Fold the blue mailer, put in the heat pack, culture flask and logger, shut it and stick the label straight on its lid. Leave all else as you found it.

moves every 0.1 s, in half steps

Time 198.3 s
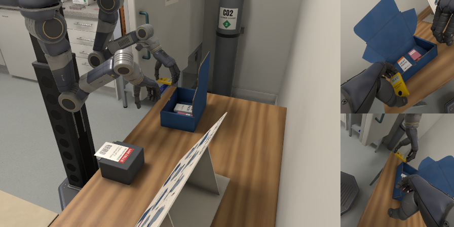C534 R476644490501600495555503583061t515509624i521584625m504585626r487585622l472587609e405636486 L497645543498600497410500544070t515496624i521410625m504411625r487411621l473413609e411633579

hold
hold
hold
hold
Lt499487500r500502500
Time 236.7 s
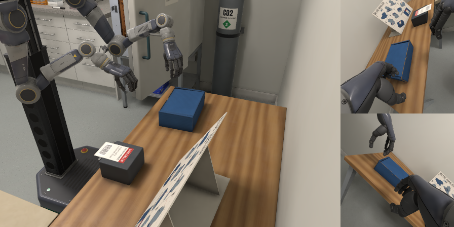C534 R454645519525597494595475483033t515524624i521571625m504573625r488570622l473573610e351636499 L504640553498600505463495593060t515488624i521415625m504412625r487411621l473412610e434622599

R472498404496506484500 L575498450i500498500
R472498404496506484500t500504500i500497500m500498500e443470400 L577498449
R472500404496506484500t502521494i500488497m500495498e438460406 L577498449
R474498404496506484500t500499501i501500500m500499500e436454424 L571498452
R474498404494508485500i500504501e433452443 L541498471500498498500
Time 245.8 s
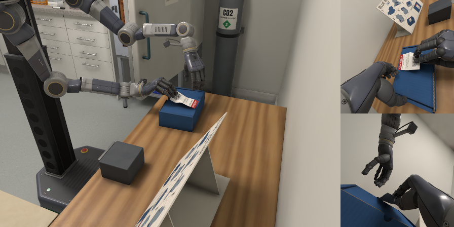C534 R506648513586542469539409485000t515540624i521550625m504554624r487549621l472550610e381632508 L526643530498600505462495592066t515494624i521413625m504412625r487411621l473412610e451603586

R488518503509500523500t503512496m500495498
R492510503
R496502500500500504500
hold
hold
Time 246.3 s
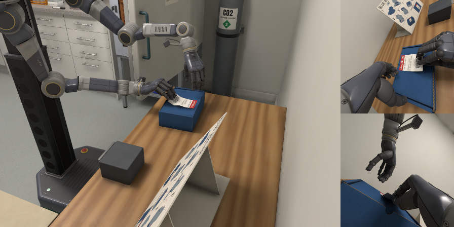C534 R505650514581550471547413483000t515540624i521550625m504553624r487549621l472550610e378633508 L526643530498600505462495592066t515494624i521413625m504412625r487411621l473412610e451603586

hold
hold
hold
L496498498
R498496500
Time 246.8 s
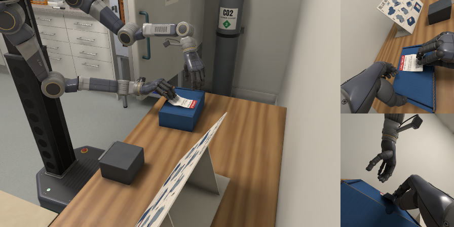C534 R505650514581550471547413483000t515540624i521550625m504553624r487549621l472550610e378633508 L526643530498600505462495592066t515494624i521413625m504412625r487411621l473412610e451603586

hold
hold
hold
L486508465
L474518430
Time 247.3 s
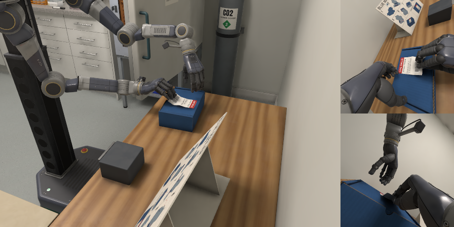C534 R505650514582550471547413483000t515540624i521550625m504553624r487549621l472550610e378633508 L524645525498600505462495593066t515494624i521413625m504412625r487411621l473412610e450603584

L470522425
L475522436500502500500
R496500500 L482526464
L489530489
R494500503 L492532501
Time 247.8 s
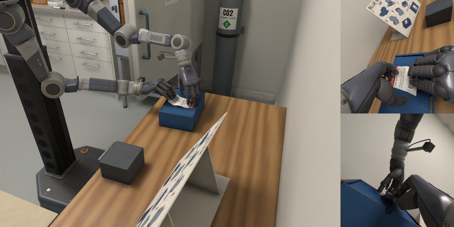C534 R505650514582550471547413483000t515540624i521550625m504552624r487549621l472550610e378633508 L519653513498600505463495593066t515494624i521413625m504413625r487411621l473412610e448603577

L494528503
R494498503500502500500 L494526503
hold
Li500497500m500497501
Lm500496501
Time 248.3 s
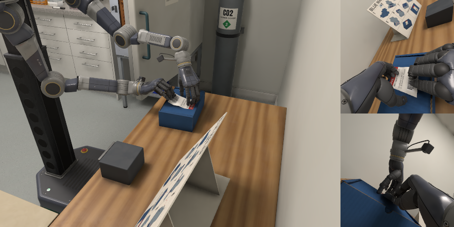C534 R504650514581550470547413483000t516540625i521550626m504552624r487549621l472550610e378633509 L520653513499600502463498593063t515494624i521415625m504415624r487411621l473412610e448604577

Li499496500m500495501
Li499495500m500494502
R500500500
Li499494500m500493502
Lm500493502
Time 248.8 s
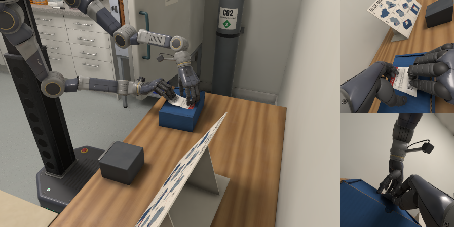C534 R504651514581550470547413483000t516540625i521550626m504552624r487549621l472550610e378633509 L519653513500600502463498593064t515494624i521414625m504415624r487411621l473412610e448604578

Li499494500m500492502
R500500498
Li500494500m500491502
hold
L494522505m500491502
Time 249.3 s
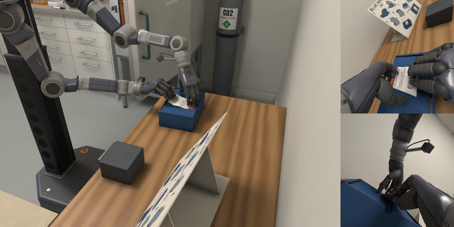C534 R504651514581550470547413483000t516540625i521550626m504551624r487549621l472550610e378633508 L520653513500600502463498593066t515494624i521412625m504414625r487411621l473412609e448604578

R500500500i499498499m500498499
Rt501506498m500499499 Lm499490502
Rt500499500i500501500m500501500 Li500497500
Rt500498500i501502501m500502500r500502500l500502500
Rt500497500i501504501m500503500r500504500l500504500 Li500498500m499489502
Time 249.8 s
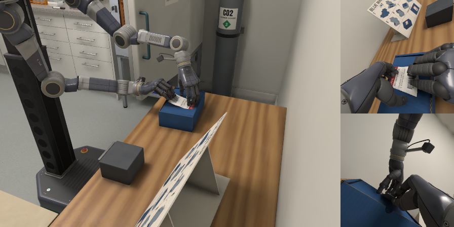C534 R505651514581550470547413483000t515537625i521550626m504553624r487550621l472550610e378633509 L520653513500600502463498593067t515494624i521410625m504414625r487411621l473412609e448604578

Rt500497500i500506501m500504500r500505500l500505500
Rt500493500i500514501m500508501r500509500l499512500 Li501499500
Rt500493499i500511500m500506501r500509501l500511500 Lm499488502
Rt500494499i500508499m500505501 Li501500500
Rm500502501r500504501
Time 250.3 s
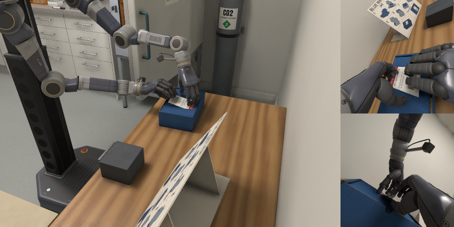C534 R505651514581550470547413483017t515529624i521561626m504561625r487561622l472563610e378633509 L520653513500600502463498593066t515494624i521411625m504414625r487411621l473412609e448604578

Rr500502500 Li501500500m499487503
Li501501500
Lm499486503
Rt500501500 Li500502500m499486502
Li499501500m499485502
Rt500502500
Ri500499500 Lm499485502
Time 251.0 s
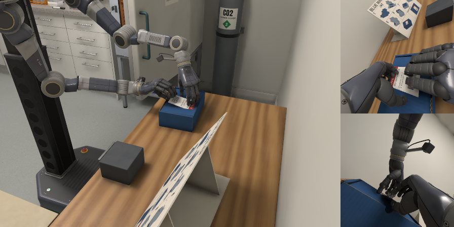C534 R505650514581550470547413483017t515530624i521562626m504562625r487562622l472564610e378633509 L520653513500600502463498593066t515494624i521412625m504414625r487411621l473412609e448605578

R492500501 Lm499484502
R481500506t500501500
R471498511t499501500
R471496509t499502500 Lm498483501
R482500504
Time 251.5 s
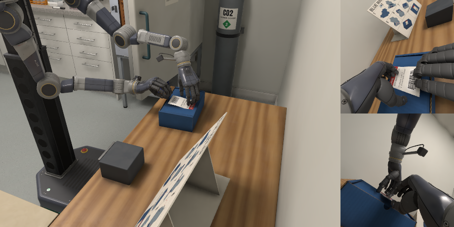C534 R499650516581550470547413483015t515531624i521561626m504562625r487562622l472564610e373634508 L519653513500600502463498593067t515494624i521412625m503412625r487411621l473412609e448605578

Rt500501500
Lm499485501
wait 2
Lm499485501
Lm500485501
R504502498
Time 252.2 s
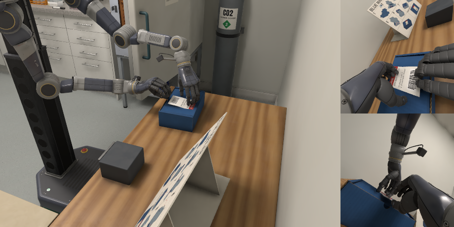C534 R499650516581550470547413483014t515532624i521561626m504562625r487562622l472564610e373634508 L519653513500600502463498593067t515494624i521412625m504412625r487411621l473412609e448604578

R504504498
hold
hold
Lm499485502
R498500498
R477494492502498502500
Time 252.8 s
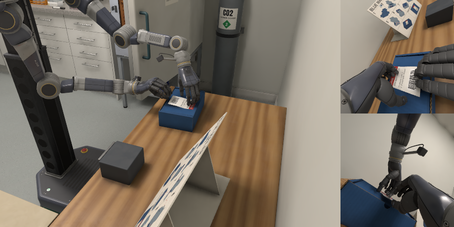C534 R499651516581550470547413483014t515532624i521561626m504562625r487562622l472564610e373634508 L520653513500600502463498593067t515494624i521412625m504412625r487411621l473412609e448604578

R452488481503498506500 L492520503
R443478456503496512500 L481498506
R446468431506494515500 L463474512507498505500
R460466412506496515500 L453476513m501496500
R474470406506498515500 L449492516m501510499
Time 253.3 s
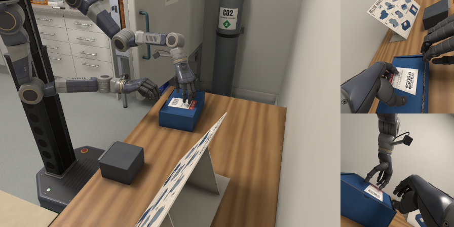C534 R486645501576560475557420481014t515532624i521561626m504562625r487562622l472564610e355637502 L514650515498600504462496592074t515494624i521412625m503398627r487411621l473412609e444610581

R485476417506500515500 L463512512m501513499
R493482432503500512500 L487522507m500512499
R497488438503500512500 L500524502m500506499
R498490448503500510500 L500516500
R498494466 L496510502502500500500
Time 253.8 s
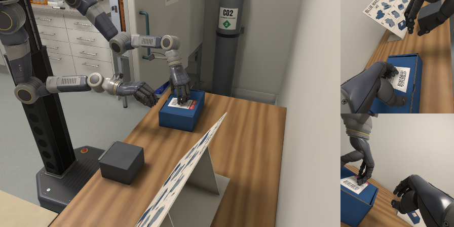C534 R484641482568570478566428478014t515532624i521561626m504562625r487562622l472564610e354636503 L509653516498600504462496593066t515494624i521412625m504413625r487411621l473412609e441614583

R499496476500500504500 L496510504
R500496478501500506500
R499496476 Lm500500501
R497496476500500504500
R500494478503500506500e511500491
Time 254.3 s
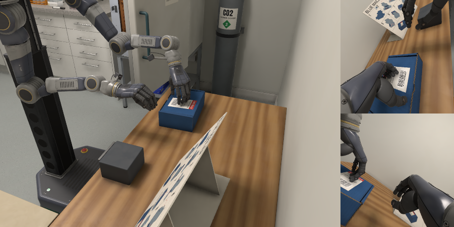C534 R484640475566573479569431478014t515532624i521561626m504562625r487562622l472564610e356636503 L509653516499600504462496593067t515494624i521412625m504412625r487411621l473412609e440615583

R500494478e510500483 L496508504i501500500
R498498480500500502500e505500487 L485492508
R497498492500500502500 L465470514
L461472514
L463498514i499500500
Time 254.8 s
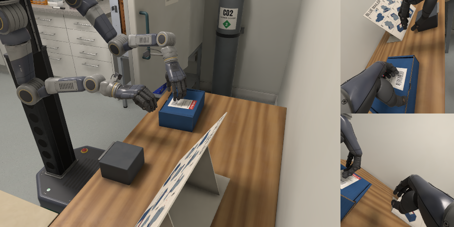C534 R484639472564574480571433477014t515532624i521561626m504562625r487562622l472564610e358636501 L504650518499600505462495592067t515494624i522412625m504412626r487411621l473412609e437618585

L477520509
L490532503
R500502500 L498526500
hold
hold
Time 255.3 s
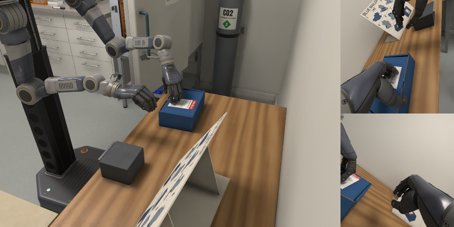C534 R484639472564574480571433477014t515532624i521561626m504562625r487562622l472564610e358636501 L501654519499600504462496592066t515494624i521413625m504414625r487411621l473412609e434621586

Lm500498501
Lm500497501
Li501500500
hold
R498498502 Lm500496501
hold
Lm499495501
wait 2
Rt500494500i500506500m500506500r500505500l500506500 L499472506t500505500i500494500m499489501r500495500l499494498
Rt500486500i500514500m500514500r500514500l500511500 L502436516t500514500i500483500m499479500r500489500l499487495
